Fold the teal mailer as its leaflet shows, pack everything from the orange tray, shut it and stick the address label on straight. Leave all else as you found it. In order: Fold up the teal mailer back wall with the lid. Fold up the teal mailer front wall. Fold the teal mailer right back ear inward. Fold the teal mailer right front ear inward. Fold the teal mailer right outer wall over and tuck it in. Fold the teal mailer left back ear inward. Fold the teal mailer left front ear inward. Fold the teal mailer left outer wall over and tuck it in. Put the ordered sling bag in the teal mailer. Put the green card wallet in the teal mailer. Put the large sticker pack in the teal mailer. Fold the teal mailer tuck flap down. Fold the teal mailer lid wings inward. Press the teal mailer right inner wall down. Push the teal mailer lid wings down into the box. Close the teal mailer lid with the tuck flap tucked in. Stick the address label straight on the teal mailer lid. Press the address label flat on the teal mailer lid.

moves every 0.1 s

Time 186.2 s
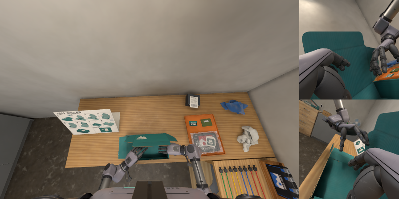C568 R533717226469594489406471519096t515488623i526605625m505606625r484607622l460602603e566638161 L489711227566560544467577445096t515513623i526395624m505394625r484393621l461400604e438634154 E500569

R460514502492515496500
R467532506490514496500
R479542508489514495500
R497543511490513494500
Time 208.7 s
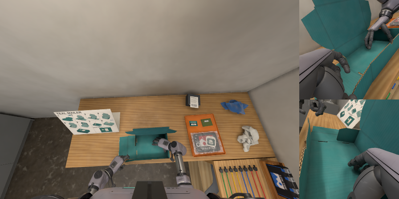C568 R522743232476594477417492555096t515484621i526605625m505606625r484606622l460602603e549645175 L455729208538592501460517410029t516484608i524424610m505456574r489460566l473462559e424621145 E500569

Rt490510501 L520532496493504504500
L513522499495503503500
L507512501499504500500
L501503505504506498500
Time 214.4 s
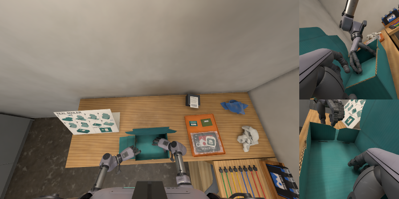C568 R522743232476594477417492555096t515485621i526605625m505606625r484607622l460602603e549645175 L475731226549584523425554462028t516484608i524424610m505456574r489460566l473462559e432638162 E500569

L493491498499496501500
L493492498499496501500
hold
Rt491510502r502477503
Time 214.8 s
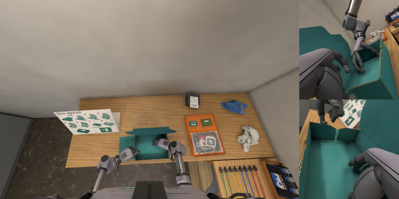C568 R522743232476594477417492555096t515485621i526605625m505606625r484606622l460602603e549645175 L473729225547585523426553458028t516484608i524424610m505456574r489460566l473462559e430636159 E500569

L500500500
hold
Rt491510501
Rr502479504
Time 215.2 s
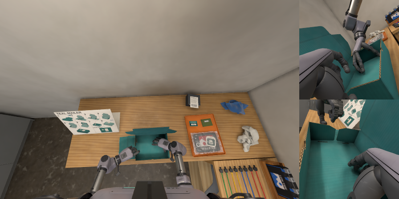C568 R522743232476594477417492555096t515484621i526605625m505606625r484606622l460602603e549645175 L473729225547585524426553458028t516484608i524424610m505456574r489460566l473462559e430636159 E500569

Rr502479504
Rt491510501
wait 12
Rr502477503
hold
hold
Rt491510502
hold
hold
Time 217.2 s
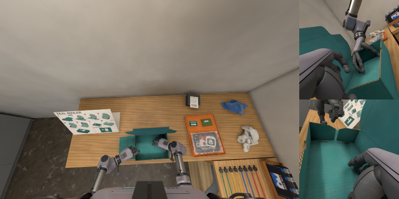C568 R521743232476594477417492555096t515484621i526605625m505606625r484605622l460602603e549645175 L473729225547585524426553458028t516484608i524424610m505456574r489460566l473462559e430636159 E500569

Rt491510501
hold
Rt491510501r502479504
L495500499500501502500
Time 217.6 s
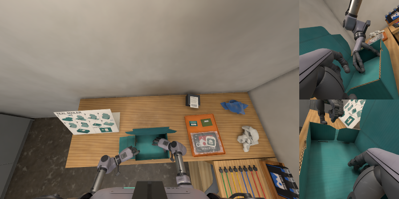C568 R522743232476594477417492555096t515485621i526605625m505606625r484606622l460602603e549645175 L473729225547585523426553458028t516484608i524424610m505456574r489460566l473462559e430636159 E500569

Rt491510502 L487499499499503505500
L476501500498506508500
L469504502497508511500
Rt491510501 L465508503496509513500
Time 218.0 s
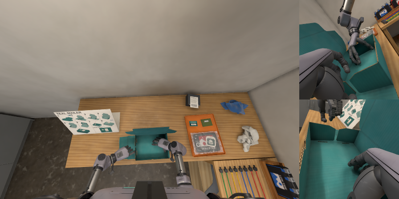C568 R522743232475594477417492555096t515484621i526605625m505606625r484605622l460602603e549645174 L461730225537591516416540464028t516484608i524424610m505456574r489460566l473462559e425634159 E500569

R503513495t491510501 L465511503496510514500
Rr502479503 L466513504496510514500
Rr502479503 L467515503496511514500
L468516502496511513500
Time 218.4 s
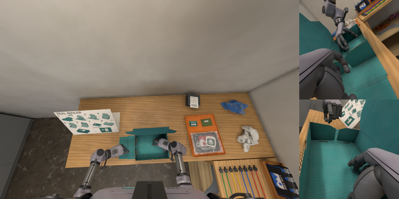C568 R522743232476594477417492555096t515485621i526605625m505606625r484606622l460602603e549645174 L446736226520598506405520477028t516484608i524424610m505456574r489460566l473462559e420636164 E500569

L470516502496511513500
L478518501497509511500
L490521500498505507500
L498521499499502503500
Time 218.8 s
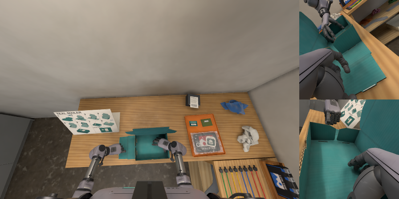C568 R522743232476594477417492555096t515485621i526605625m505606625r484606622l460602603e549645174 L438745226507600501401507486028t516484608i524424610m505456574r489460566l473462559e421640171 E500569

L501517500
L505511500
L508505501500500501500
L511503500
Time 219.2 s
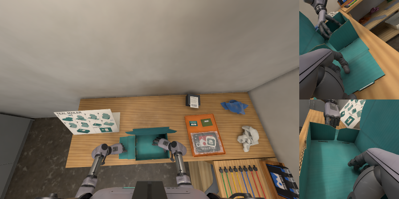C568 R522743232476594477417492555096t515485621i526605625m505606625r484606622l460602603e549645175 L439748227506600501401506487027t516484608i523426609m505456574r489460566l473462559e424642174 E500569

L512503500i500497501
L509503499
Li501496502
hold
Li500496502
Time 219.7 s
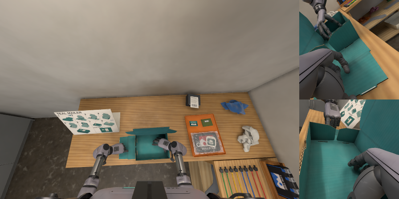C568 R522743232476594477417492555096t515484621i526605625m505606625r484606622l460602603e549645174 L441748227505600500401505487029t515485608i523425609m505456574r489460566l473462559e426643173 E500569

L507498499500500497500t500498501
L508491499501500496500
L507487500501500494500t500496500i500499500
Rr502480503 L507486500501499493500t500494498i500502499
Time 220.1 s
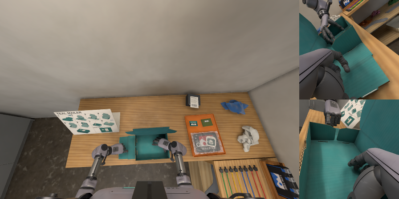C568 R522743232476594477417492555096t515484621i526605625m505606625r484606622l460602603e549645174 L442744227511599501401511488034t515488611i524422610m505456574r489460566l473462559e424641172 E500569

L508487500501499493500
L509488500501500493500t501492497
L510488501501500491500
L512486501501500488500t501491496
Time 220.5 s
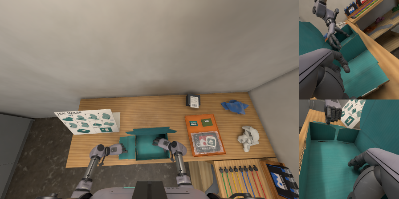C568 R522743232476594477417492555096t515484621i526605625m505606625r484606622l460602603e549645174 L443738227520598503403521488032t515487610i524423610m505456574r489460566l473462559e420639170 E500569

L515484500501499487500t501491496
Rr502481504 L518484500502499486500t501491496
L522486501502500485500t501493498
L524489501502500485500
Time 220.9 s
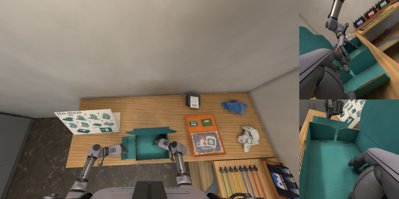C568 R522743232476594478417492555096t514484621i526605625m505606625r484606622l460602603e549645174 L448731227536593505407536489024t516479606i524423610m505456574r489460566l473462559e415638171 E500569

L525492501502499485500
L526493500502499485500t500501502
Rr502481503 L527497500501500487500t499503502
L527502501501500489500t500504502
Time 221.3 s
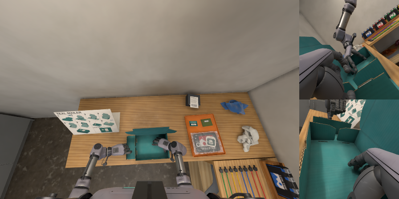C568 R522743232476594477417492555096t515485621i526605625m505606625r484606622l460602603e549645174 L460728228555584507417555489023t516478606i524423610m505456574r489460566l473462559e418640173 E500569

Rt492509501 L528506501501500492500t500505502
L526509501t500506503
L513505500t499506502
L494497499
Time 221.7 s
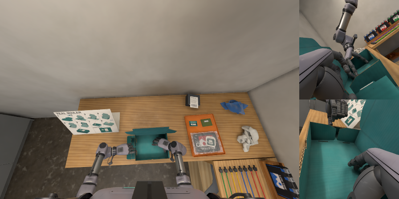C568 R522743232476594477417492555096t515485621i526605625m505606625r484607622l460602603e548645175 L467730228559581508420559490029t515484608i524423610m505456574r489460566l473462559e425643176 E500569

L478494498499500503500
L471496498499500507500
L471501498499500511500
L474506498498500513500
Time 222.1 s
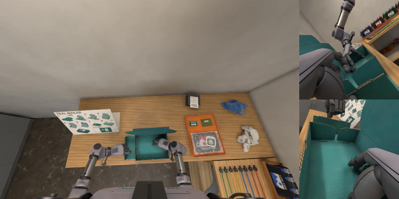C568 R522743232476594477417492555096t515485621i526605625m505606625r484607622l460602603e549645175 L455729227548587506413548489031t515485609i524423610m505456574r489460566l473462559e417640173 E500569

L473505499499500511500
L471499499499499507500t501499500
Rr502480504 L475499498500500500500t501498500
L485505499501500491500
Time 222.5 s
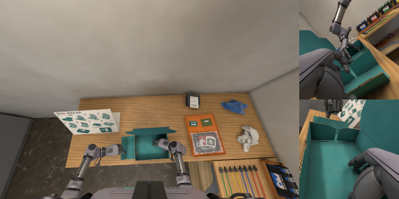C568 R522743232476594477417492555096t515485621i526605625m505606625r484607622l460602603e549645175 L444730227542591505410542488030t516485609i524423610m505456574r489460566l473462559e410636173 E500569

L493508500502500488500t500499500
Rt492508501 L496506501502500491500
L498504500501500494500
Rr502479504
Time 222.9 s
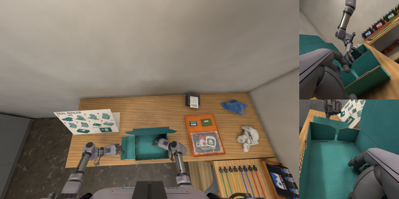C568 R522743232476594477417492555096t515485621i526605625m505606625r484607622l460602603e549645175 L442732227555583507417555489029t516484609i524423610m505456574r489460566l473462559e409640181 E500569

hold
hold
hold
hold
hold
hold
hold
hold
Rr502479503
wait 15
Lt500500501i500499502m500500501
Lt500505508i500492510m500499513r500501506l500501502
Lt499514514i501481515m500485536r501500526l501503516
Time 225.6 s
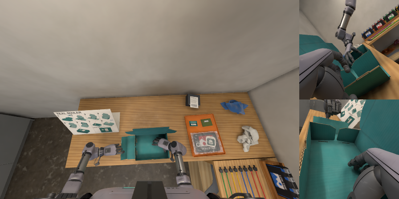C568 R522743232476594477417492555096t515485621i526605625m505606625r484606622l460602603e549645175 L442732227554584507417555489031t516485611i524420614m505457578r489460568l473463560e409640181 E500569

Lt499524512i502476510m500453546r499474550l498487540
Lt500521506i502482503m500442533r495437546l491453544
Lm500456512r495437524l487434522
Rr502480504 Lm500480501r497468505l490452501
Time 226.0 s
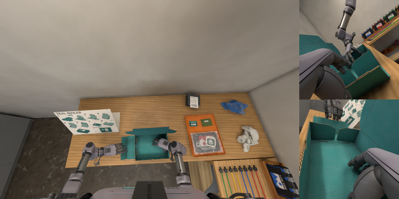C568 R522743232476594477417492555096t515485621i526605625m505606625r484606622l460602603e549645175 L442732227554584507417555489096t515510624i526394624m505400626r485407624l465420609e409640181 E500569

Lt500502499m500493499r499487498l496481495
hold
Lm500499500
Lt500501500
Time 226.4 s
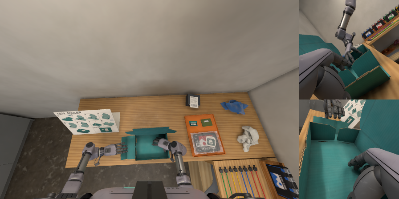C568 R522743232476594477417492555096t515485621i526605625m505606625r484606622l460602603e549645175 L442732227554584507417555489096t515512623i526394624m505394625r484394622l461401604e409640181 E500569

L506501500
L514502500
Rr502480503 L522506501
Rt493508501 L527509501
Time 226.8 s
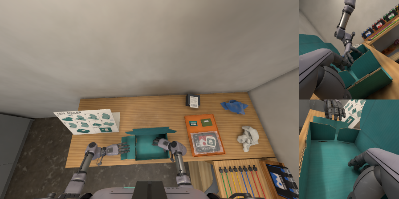C568 R522743232476594477417492555096t515485621i526605625m505606625r484606622l460602603e549645175 L448734227554584507417555489096t515513623i526394624m505394625r484394622l461401604e413641181 E500569

L526509501
L522508501
L517505501
L515503501
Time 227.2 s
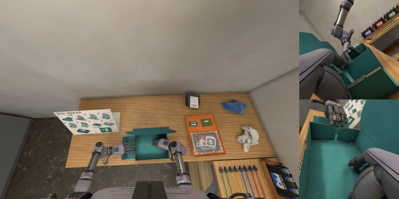C568 R522743232476594477417492555096t515485621i526605625m505606625r484606622l460602603e549645175 L457736228554584507417554489096t515514622i526394624m505394625r484394622l461401604e420644181 E500569

L515503500t500498501
L515503500
Rt492509501 L512503500t501493502
Lt501492503
